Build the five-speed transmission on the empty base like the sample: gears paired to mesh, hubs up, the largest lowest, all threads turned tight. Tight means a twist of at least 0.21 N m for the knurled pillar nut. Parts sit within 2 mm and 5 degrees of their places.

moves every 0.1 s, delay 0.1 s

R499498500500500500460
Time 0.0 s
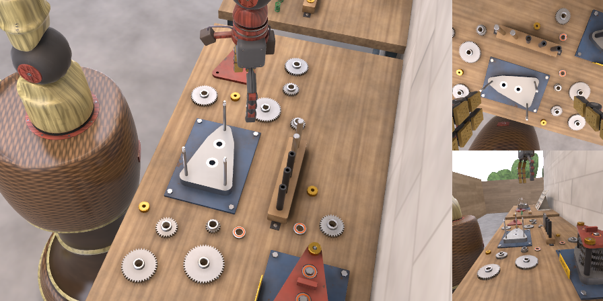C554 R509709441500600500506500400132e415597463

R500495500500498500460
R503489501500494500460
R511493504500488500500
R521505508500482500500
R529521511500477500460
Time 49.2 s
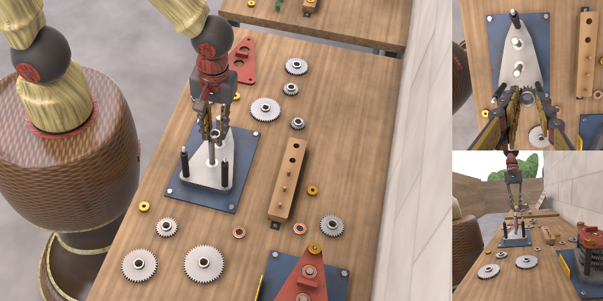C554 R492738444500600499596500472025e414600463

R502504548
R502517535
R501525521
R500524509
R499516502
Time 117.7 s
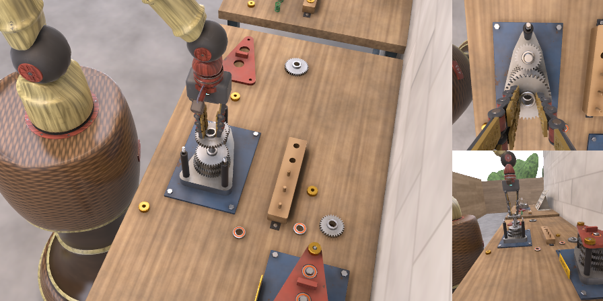C554 R489749451500600500597500477025e419602463

R498507499
R498512500
R499518500
R499521500
R499519499
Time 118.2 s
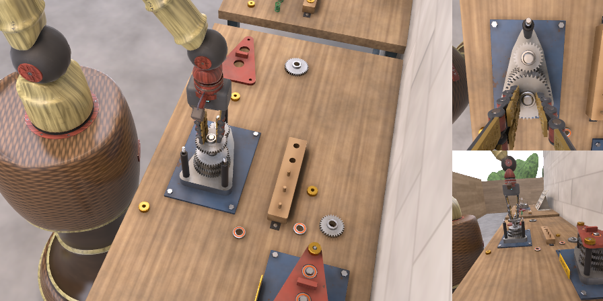C554 R489755451500600500597500477025e424605463

R498513500
R498507500
hold
Re508500498
hold
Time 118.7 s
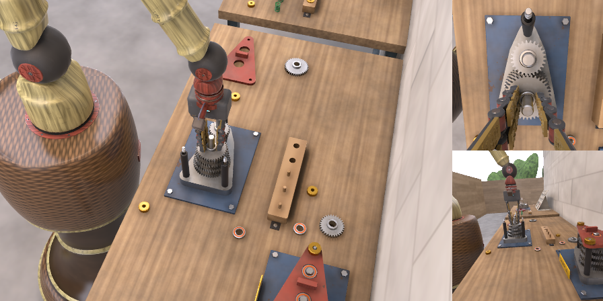C554 R489762451501600500597500477025e429607462

hold
R499500499500500500518
R499499499
hold
hold
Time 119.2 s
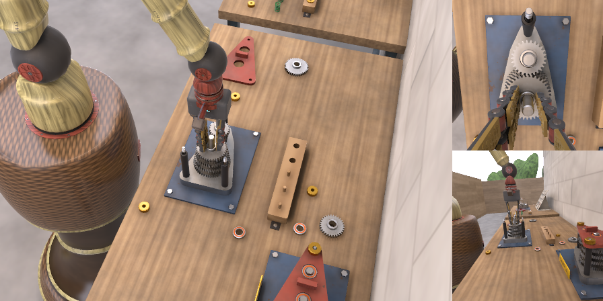C554 R489762451500600500597500477025e430607461

hold
R499497500
R499489500
R499479500
R500465499
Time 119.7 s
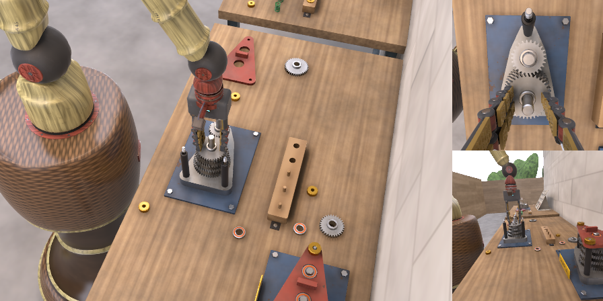C554 R489761451500600500597500477043e428606462

R502456498
R513460492500501501500
R526473484
R539491476
R547504472500501500500
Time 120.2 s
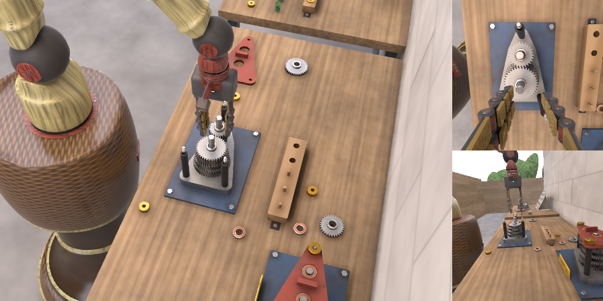C554 R494744448500600500597500476043e420602463

R548512471
R547514471
R546515471500501499500
R546515471
R547516471
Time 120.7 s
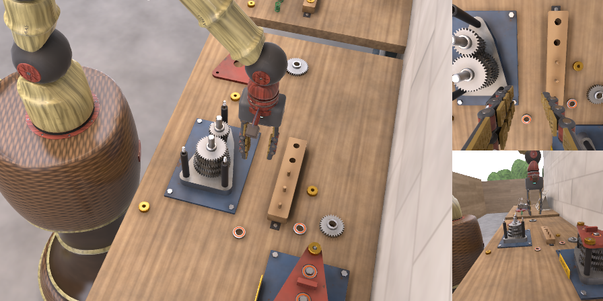C554 R519749433499600501597501475043e443610454

R547516472499501499500
R547517472
R547517472
R546519473499501498500
R543524474
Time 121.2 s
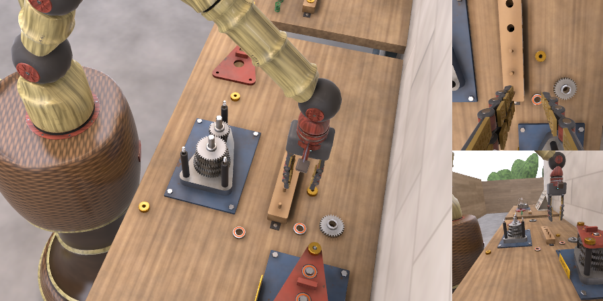C554 R544758418499600501597502474043e464626445

R538532477
R531538482
R520540489499501499500
R509536495
R501527500
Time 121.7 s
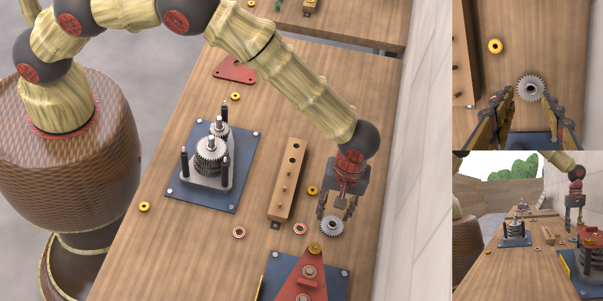C554 R562776407499600501596501473043e481646437

R499517501
R499507501
R499501501500500499500
hold
hold
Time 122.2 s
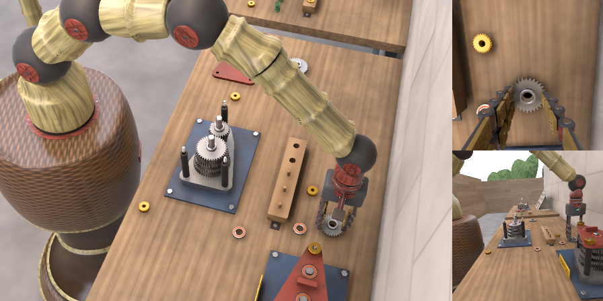C554 R563784407500600500596500472043e483651436

hold
hold
R499498502
hold
R499498502
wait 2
R500498501500500500472
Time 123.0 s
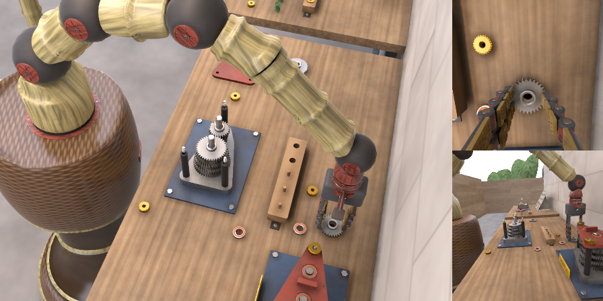C554 R563785408500600500596500472043e483651436

hold
hold
R499499501
hold
hold
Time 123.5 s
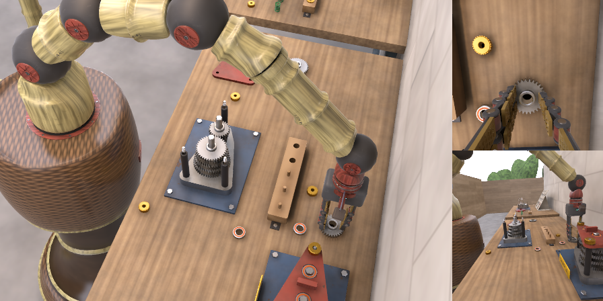C554 R563785408500600500596500472031e484651436

hold
hold
hold
R498490502
R496480503
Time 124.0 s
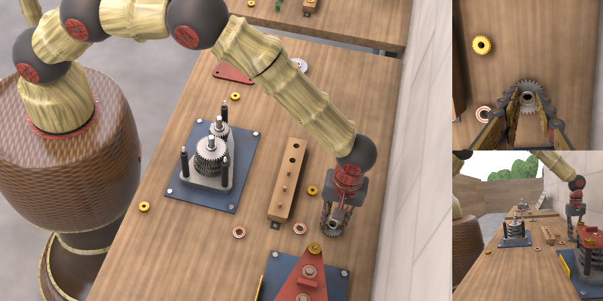C554 R563785408500600500596500472025e484651436

R488468510
R477463519
R467466528
R462472532
R459477534
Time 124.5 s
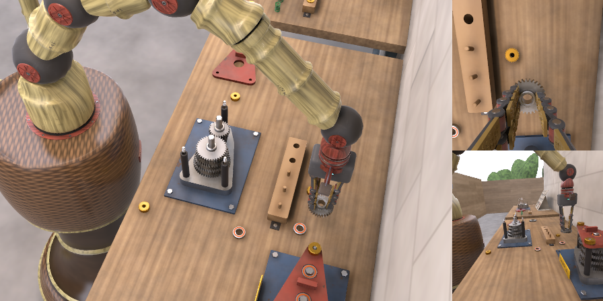C554 R553770416501600500596499472025e475637441

R459478535
R459478535
R459478535
R459478535
R458478535
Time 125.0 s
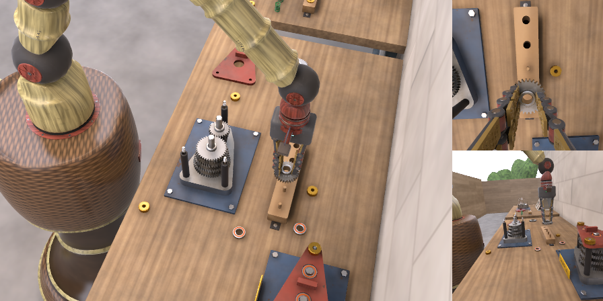C554 R532760434501600500596499472025e458620452

R458478535
R459478535
R459478535
R459478534
R459479534
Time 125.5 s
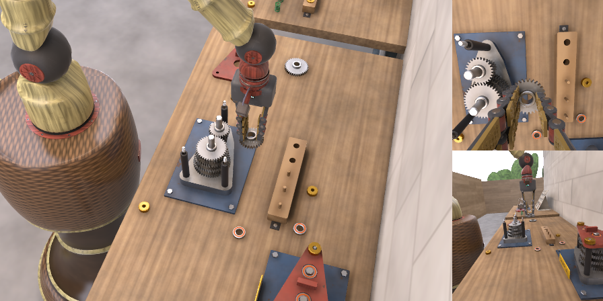C554 R511749452501600499596499472025e437608462

R460481533
R466489528
R473499522
R484507512
R494510505
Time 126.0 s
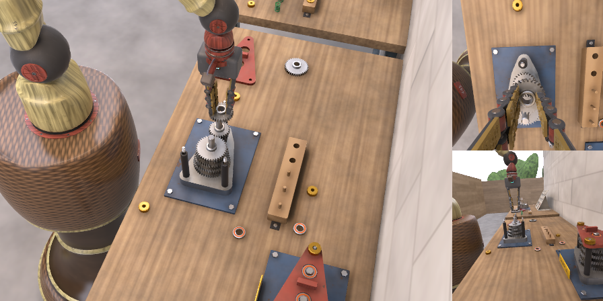C554 R494745466501600499596499472025e419602467

R499506500
hold
hold
hold
hold
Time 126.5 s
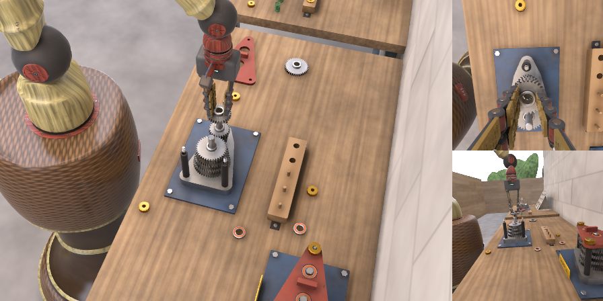C554 R493747467500600500596500472025e420602468

hold
R500499498
hold
R499499498
hold
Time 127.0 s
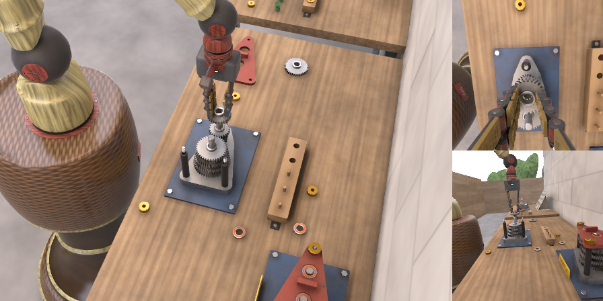C554 R493747466500600500596500472025e421602467

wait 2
R499500499
R499502499
R499503499
R499504500
R499505500
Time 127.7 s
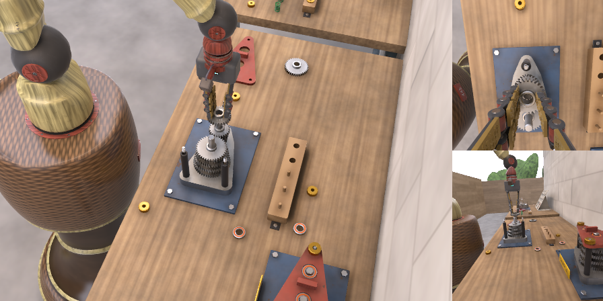C554 R493749466500600500596500472025e422603467

R499507499
R499513498
R499517498
R499515499
R499508500
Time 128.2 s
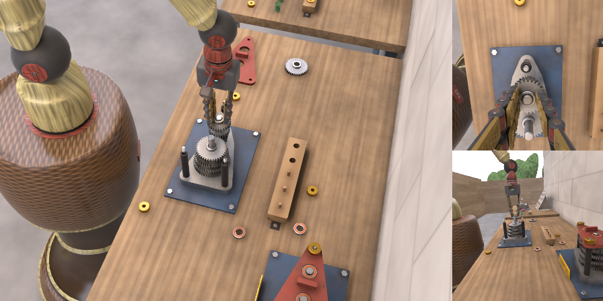C554 R493755466500600500596500472025e427605467

hold
hold
hold
R498500499500500500518
hold
hold
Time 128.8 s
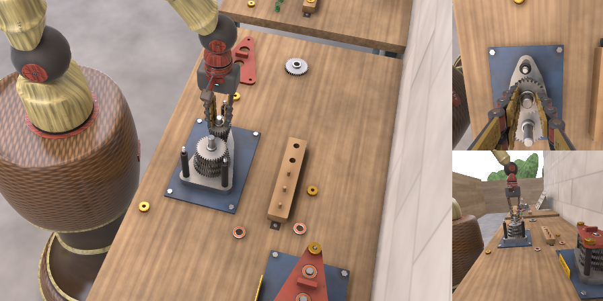C554 R493757466500600500596500472025e428606467

hold
hold
R499496500
R499489500
R499481500
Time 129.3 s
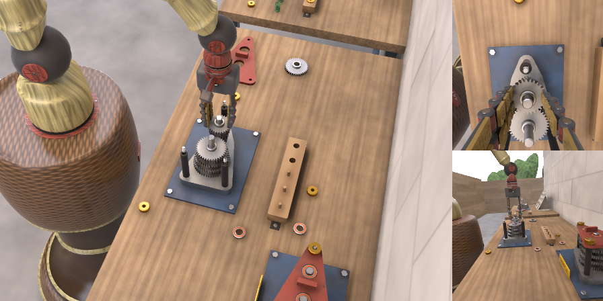C554 R493758466500600500596500472043e428606467

R501471502
R504465507
R513472518
R522485530
R529501538
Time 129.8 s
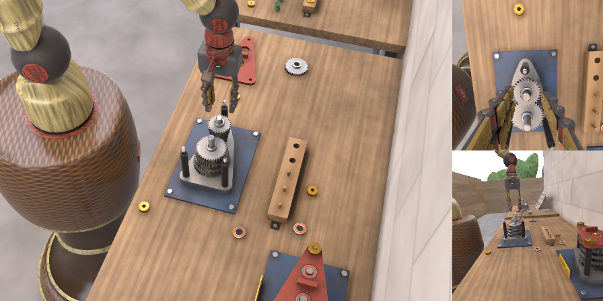C554 R496744470501600500596499472043e420602468

R532510542
R530516542
R529517542
R529517541
R529517541
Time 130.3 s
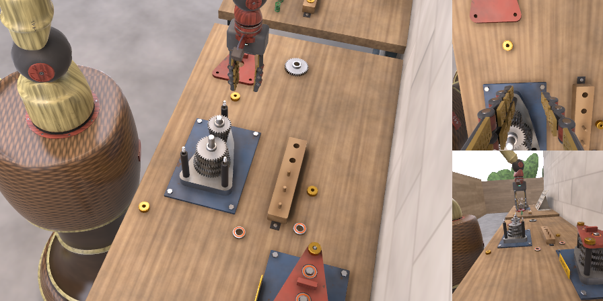C554 R512749491499600499596500472043e437608476

R530517541
R530517541
R530517541
R530517541
R531517541
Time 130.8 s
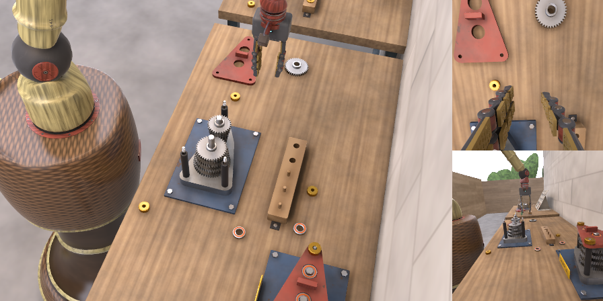C554 R528759513499600499596500472043e454619488

R530518541
R530518541
R530517541
R529520538
R526524534
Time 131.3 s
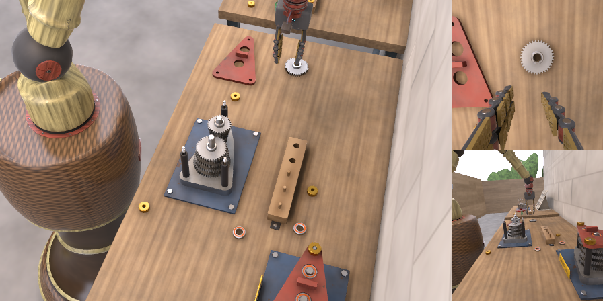C554 R544768535499600499596500472043e468634501

R517529523
R508530511
R501524501
R499515499
R499506498
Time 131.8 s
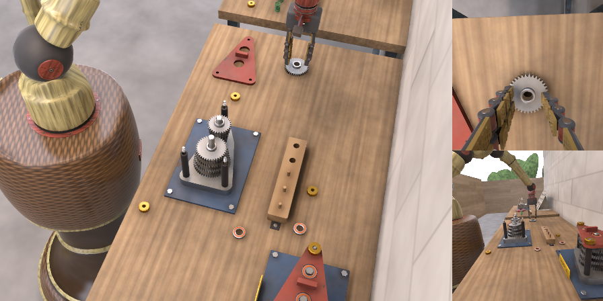C554 R552783546499600499596500472043e477648509

hold
R500499499
hold
R499498499501500500472
R499498499
R500498499
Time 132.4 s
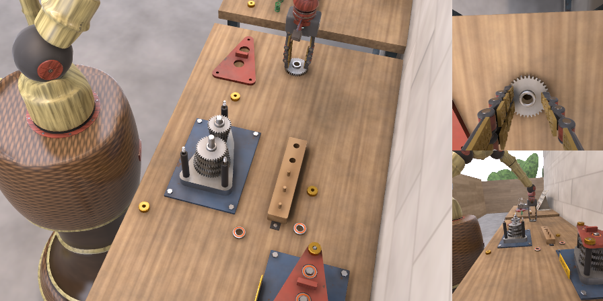C554 R552785546500600500596500472043e477649509

R500499499
hold
hold
hold
hold
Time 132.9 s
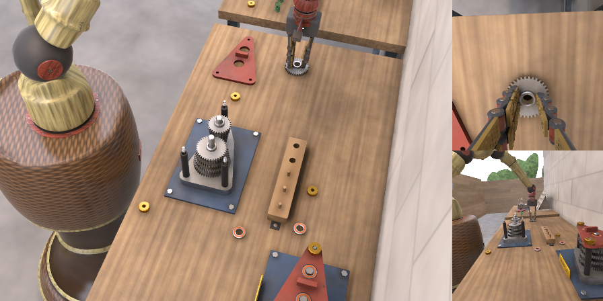C554 R552785546500600500596500472026e478649509

hold
hold
R498497499
hold
hold
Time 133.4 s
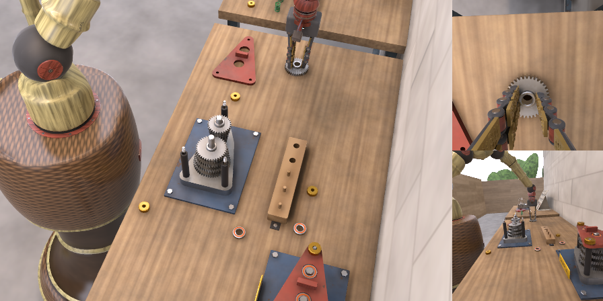C554 R552785546500600500596500472025e478649509

R499496499
hold
R499495499
R499489498
R498480497
R495467493
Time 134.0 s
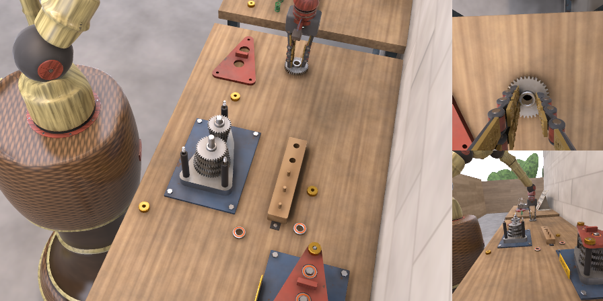C554 R552783545500600500596500472025e477648509

R491457487
R485453478500499500500
R479458469
R475466463
R473472460499499501500
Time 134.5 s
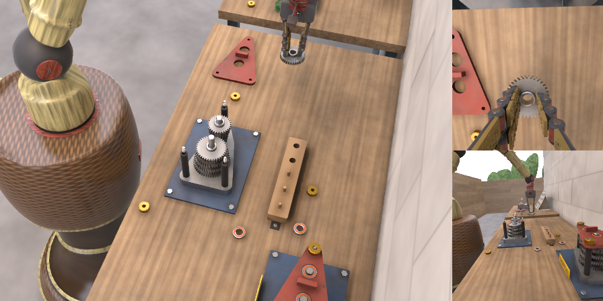C554 R545763535501600501596499473025e468633501

R471477458
R470480456
R469483455
R470485455500499500500
R469485455
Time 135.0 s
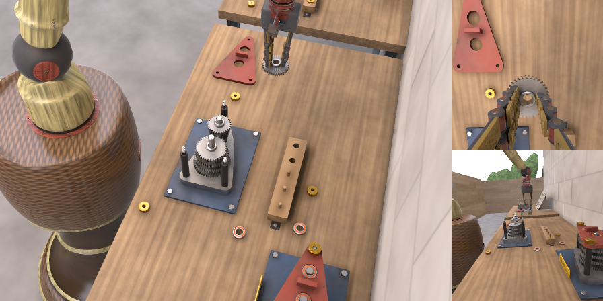C554 R531753514501600501597500474025e454618488

R469485454499499501500
R469485454
R470485455499499501500
R470485455
R469485455
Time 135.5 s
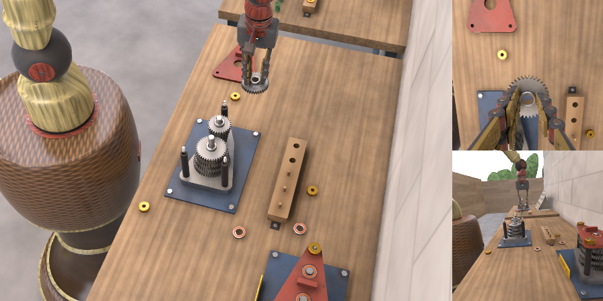C554 R515746491501600501597500476025e438608477

R469485454499499501500
R469485454
R470485454
R470487455
R470493455499499500500
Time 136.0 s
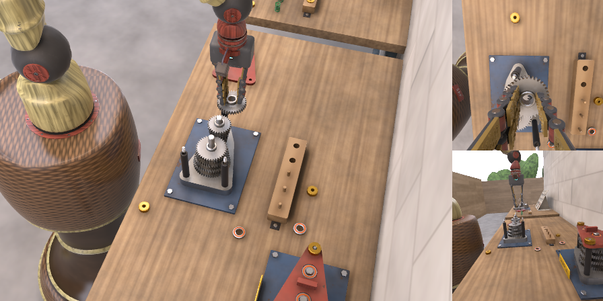C554 R500739467500600501597500477025e421602468

R471500457
R478511467
R486519478
R493519489499499501500
R497514496
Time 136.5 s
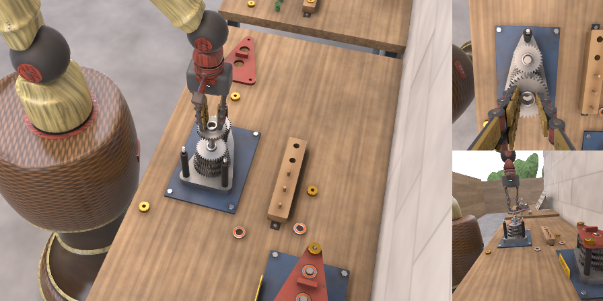C554 R489744451500600500598500478025e415601464

R498506499
hold
R498497500
hold
hold
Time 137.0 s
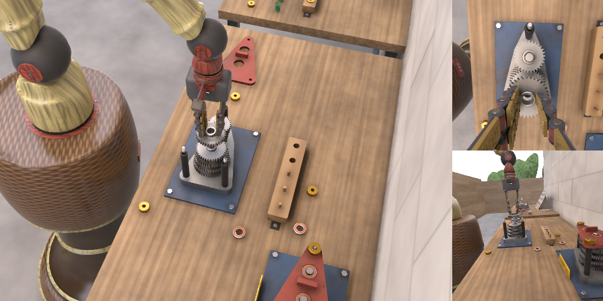C554 R488747451500600500598500479025e417602464

hold
R500499500
hold
hold
R499498500
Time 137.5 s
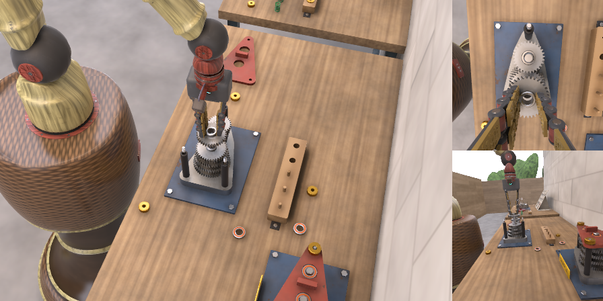C554 R489748451500600500598500479025e418602464

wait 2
R499500500
R499502500
R499503500
R499503499
R498505499
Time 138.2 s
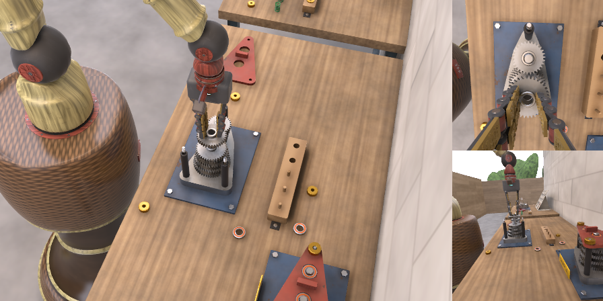C554 R489749451500600500598500479025e419603464

R498507500
R499513500
R499516500
R499514500
R499508500
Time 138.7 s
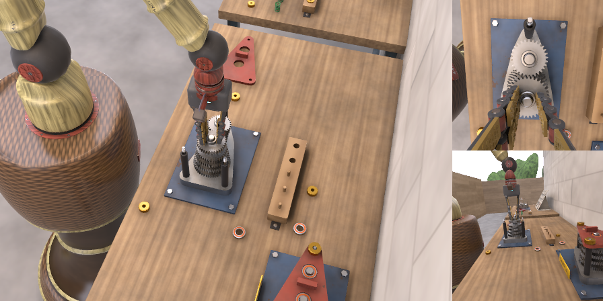C554 R489756451500600500598500479025e424605463

hold
hold
R499500499500501500524
hold
hold
